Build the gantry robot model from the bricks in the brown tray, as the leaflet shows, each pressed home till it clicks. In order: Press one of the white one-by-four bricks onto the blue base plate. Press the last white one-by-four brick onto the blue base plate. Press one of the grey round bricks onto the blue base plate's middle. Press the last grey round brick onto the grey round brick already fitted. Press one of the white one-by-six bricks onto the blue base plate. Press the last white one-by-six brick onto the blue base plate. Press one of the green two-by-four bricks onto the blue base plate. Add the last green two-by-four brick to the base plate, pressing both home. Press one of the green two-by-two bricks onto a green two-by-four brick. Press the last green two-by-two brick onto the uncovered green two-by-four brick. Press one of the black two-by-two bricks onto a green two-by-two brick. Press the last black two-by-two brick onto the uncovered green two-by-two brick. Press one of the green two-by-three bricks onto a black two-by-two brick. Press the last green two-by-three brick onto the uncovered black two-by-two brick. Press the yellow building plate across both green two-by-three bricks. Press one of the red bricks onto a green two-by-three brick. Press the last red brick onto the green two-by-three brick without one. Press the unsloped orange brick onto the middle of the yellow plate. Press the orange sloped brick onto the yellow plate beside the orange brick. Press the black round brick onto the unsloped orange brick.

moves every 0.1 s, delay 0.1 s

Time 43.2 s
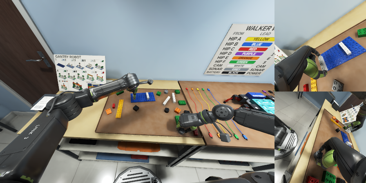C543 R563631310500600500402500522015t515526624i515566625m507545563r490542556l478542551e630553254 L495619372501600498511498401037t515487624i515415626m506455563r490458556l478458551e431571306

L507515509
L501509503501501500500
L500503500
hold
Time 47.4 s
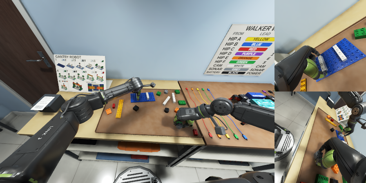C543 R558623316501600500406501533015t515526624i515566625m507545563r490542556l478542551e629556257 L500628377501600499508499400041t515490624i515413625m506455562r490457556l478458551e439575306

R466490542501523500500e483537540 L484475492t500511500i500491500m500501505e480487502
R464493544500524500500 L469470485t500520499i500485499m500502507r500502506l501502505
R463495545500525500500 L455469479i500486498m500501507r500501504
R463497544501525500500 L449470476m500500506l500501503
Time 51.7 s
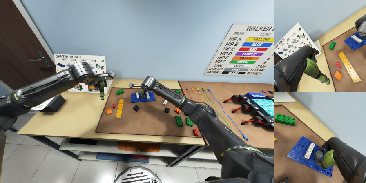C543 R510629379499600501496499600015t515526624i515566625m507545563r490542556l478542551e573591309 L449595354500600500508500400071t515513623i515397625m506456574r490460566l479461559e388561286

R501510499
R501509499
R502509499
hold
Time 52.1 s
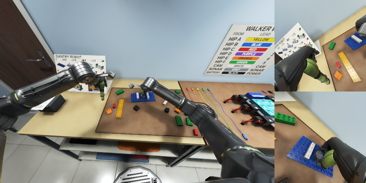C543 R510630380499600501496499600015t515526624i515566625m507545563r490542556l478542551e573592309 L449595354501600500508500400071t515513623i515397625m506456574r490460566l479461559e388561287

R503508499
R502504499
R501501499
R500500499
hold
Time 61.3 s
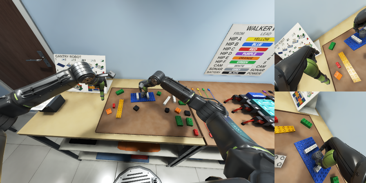C543 R509624379498600500445499584015t515526624i515566625m507545562r490543556l478541551e580586309 L449595354500600500508500400071t515513623i515397625m506456574r490460566l479461559e388561286

R502500499
R502500500
R501501501
R500501500
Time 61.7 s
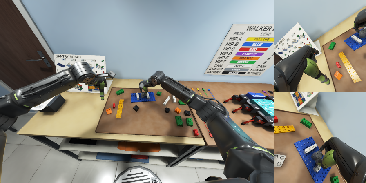C543 R510624379498600500445499584015t515526624i515566625m507545562r490543556l478541551e581586309 L449595354500600500508500400071t515513623i515397625m506456574r490460566l479461559e388561286

R500502499
R500504499
R501506499
R501508499
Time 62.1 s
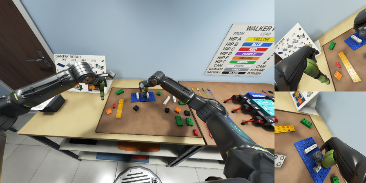C543 R509624380498600500445499584015t515525624i515566625m507545562r490543556l478541551e580586309 L449595354500600500508500400071t515513623i515397625m506456574r490460566l479461559e388561286

R501510499
R501509499
R501509499
R502509500
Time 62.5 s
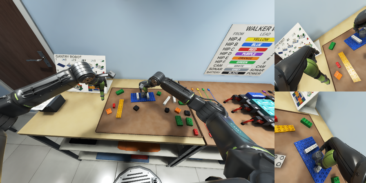C543 R510625380498600501445498584015t515525624i515565625m507545562r490543556l478541551e580586309 L449595354500600500508500400071t515513623i515397625m506456574r490460566l479461559e388561287

R502508500
R501504499
R501500498
R500500498
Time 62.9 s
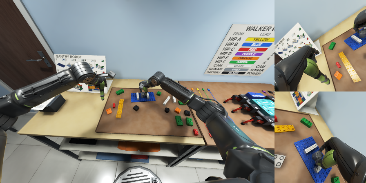C543 R510625380498600500445499584015t515525624i515565625m507545562r490543556l478541551e580586309 L449595354501600500508500400071t515513623i515397625m506456574r490460566l479461559e389561287

hold
hold
R500499499t500511497i502489497
R500498500t500499500i500499500
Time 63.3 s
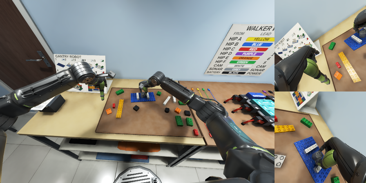C543 R509625380498600500445499584016t515525624i515565625m507545562r490543556l478541551e580586309 L449595354500600500508500400071t515513623i515397625m506456574r490460566l479461559e388561286

Rt500498500i500502500
R500496499t500496500i500504500
R501489499t500495500i500508500m500499503r500499502l500499502
R504483499500501500500t500499500i500504500m500499505l501498502
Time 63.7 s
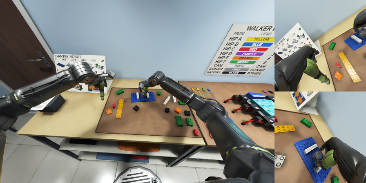C543 R509624380499600500445500584021t515521624i515568625m507545562r490543556l478541551e580586309 L449595354500600500508500400071t515513623i515397625m506456574r490460566l479461559e388561286

R520486498500506500500t500489500i500513500m500499507r500498506l501498505
R538491496500513500500t500478500i500523500m500500506r500499504l500500504
R553497495500518500500t500473500i500531499m499500506l500500503
R560502495499521500500t500478499r500500502l500500502e535497480
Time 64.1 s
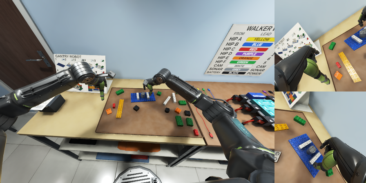C543 R521619379498600500457499590047t515505625i515589626m507544570r490541561l478540556e586584307 L449595354501600500508500400071t515513623i515397625m506456574r490460566l479461559e388561286

R563505495499521500500m500500503r500500502
R563505495500521499500r500500502l500500502
R562506495500522499500i500502499m500500501r500500502
R559505495499521500500r500500502l501500502
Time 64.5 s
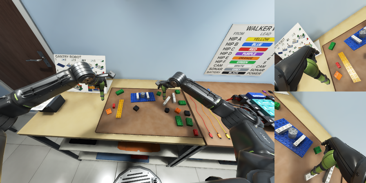C543 R548622377499600500487500599070t515488623i515603624m506544574r490541563l478539558e601583297 L449595354500600500508500400071t515513623i515397625m506456574r490460566l479461559e388561286

R551504496499518500500
R542503496500514499500r500499501
R529504497500510499500r500499501
R517503498500506499500
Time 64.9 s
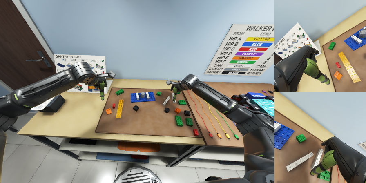C543 R568624376499600500512500599069t515488623i515601625m506544574r490541565l479539560e609582289 L449595354500600500508500400071t515513623i515397625m506456574r490460566l479461559e388561286

R507501499500503500500
hold
hold
hold
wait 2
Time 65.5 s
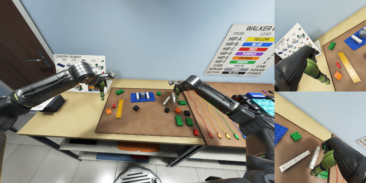C543 R572625376499600500516500599069t515488623i515601625m506544574r490540566l479539560e611582287 L449595354500600500508500400071t515513623i515397625m506456574r490460566l479461559e388561286

R498499499
hold
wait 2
R499504499500500499500
R499509499
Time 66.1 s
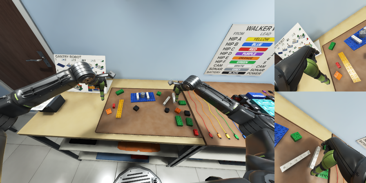C543 R571625376499600500516500599069t515488623i515601625m506544574r490540566l479539560e611582287 L449595354500600500508500400071t515513623i515397625m506456574r490460566l479461559e388561286

R499513500
R500513500
R500509499
R500503499
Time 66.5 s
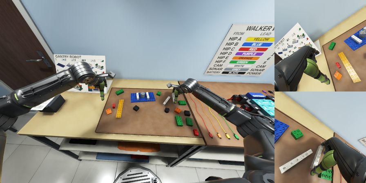C543 R571631376500600500516500599069t515488623i515601625m506544574r490540566l479539560e610584287 L449595354500600500508500400071t515513623i515397625m506456574r490460566l479461559e388561286

hold
hold
Rt500509501i500496500
hold
R499499499t500508502
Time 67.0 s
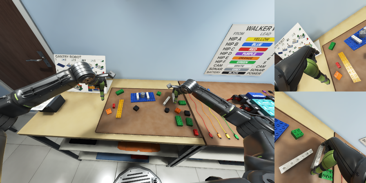C543 R571631376500600500516500599067t515490623i515600625m506544574r490540566l479539560e610584287 L449595354500600500508500400071t515513623i515397625m506456574r490460566l479461559e388561286

Rt500520504i500485503m500500498r500500498l500500498
Rt501533504i501472503m500500497r500500497
Rt501538503i502467502m500500497l501500497
Rm500500497r500500497
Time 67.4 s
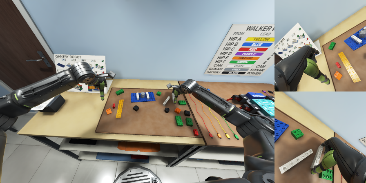C543 R571631376500600500516500599065t515491624i515598626m506544572r490540564l479539558e610584287 L449595354500600500508500400071t515513623i515397625m506456574r490460566l479461559e388561286

R500501498i501470502m500500497r500500497l501501497
Rm500500497
Ri501472502m500500497r500500497l500500498
Rm500500497l500500498
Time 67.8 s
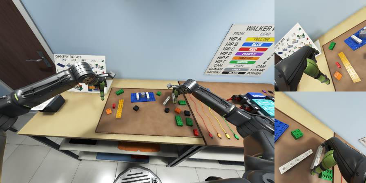C543 R571631376500600501516499599066t515489623i515596626m506544568r490540561l479540555e610584287 L449595354500600500508500400071t515513623i515397625m506456574r490460566l479461559e388561286

Rm500500497r500501497l500500498
hold
R499500498m500500497l500501498
R495493497500496500500e501494503
R490483497500492500500m500501498r499501499
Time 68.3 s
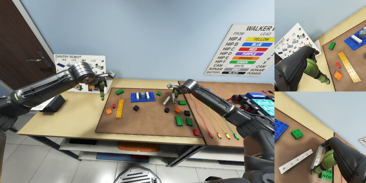C543 R571631376500600500516500599066t515489623i515596626m506544565r490541557l479540552e610584287 L449595354500600500508500400071t515513623i515397625m506456574r490460566l479461559e388561286

R482468497500485500500
R473460495499478500500
R467465494500473500500t502540503r500501499l500501500
R463475494500470500500
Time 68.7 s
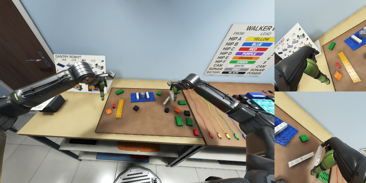C543 R564620375500600500495500600066t515489623i515595627m506545563r490542557l478541551e611580289 L449595354500600500508500400071t515513623i515397625m506456574r490460566l479461559e388561286

R462484494500469500500
R462489495500469500500
R463493495500469501500
R463495494500469501500
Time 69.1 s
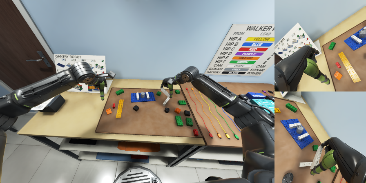C543 R548612373501600500452501588066t515489623i515595627m506545563r490542556l478542551e607578294 L449595354500600500508500400071t515513623i515397625m506456574r490460566l479461559e388561286

R463497494500469500500
R463500494500469500500
R463501495500469501500
R463503494500469501500
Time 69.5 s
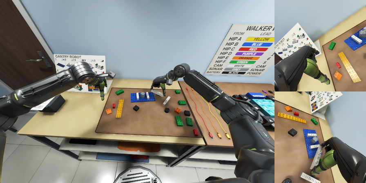C543 R532612371500600499418501557066t515489623i515595627m506545563r490542556l478542551e598579301 L449595354500600500508500400071t515513623i515397625m506456574r490460566l479461559e388561286

R464506494500469500500
R465511495500470500500
R469520496500474501500
R476527496501480501500e471505510
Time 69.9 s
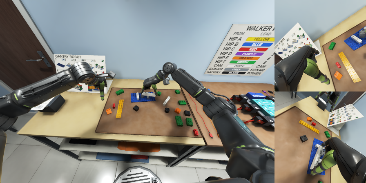C543 R516615369500600498401501514066t515489623i515595627m506545563r490542556l478542551e583580310 L449595354500600500508500400071t515513623i515397625m506456574r490460566l479461559e388561286

R486526497501488500500
R495518499501495500500
R499510498
hold
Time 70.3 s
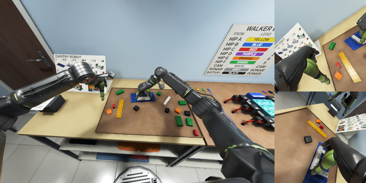C543 R509626368500600499400500494066t515489623i515595627m506545563r490542556l478542551e575583312 L449595354500600500508500400071t515513623i515397625m506456574r490460566l479461559e388561286

hold
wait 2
Rt503541503i501474502r500501500
R502499499
hold
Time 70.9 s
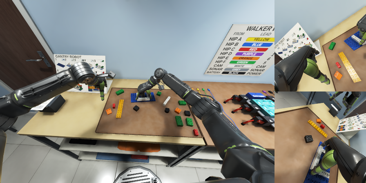C543 R509627368500600499400500494066t515489623i515595627m506545563r490543556l478542551e575584312 L449595354500600500508500400071t515513623i515397625m506456574r490460566l479461559e388561286

R501499499
hold
hold
R500502501500499500500
R499504503
